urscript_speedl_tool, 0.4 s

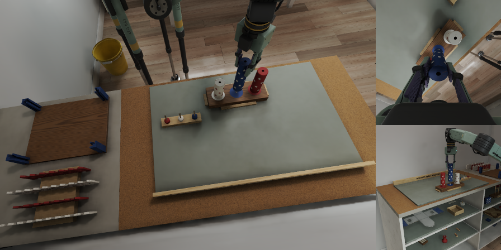R 149 483 419, 0 100 0, -73 0 69, 36. Base. Camera 682, -7 92 40, 100 8 0

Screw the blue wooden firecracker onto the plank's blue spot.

speedl(in_tool([0.000, 0.000, 0.033, 0.00, 0.00, 0.00]), a=5)
rq_move(199)
set_base([0.000, 0.000, 0.000])
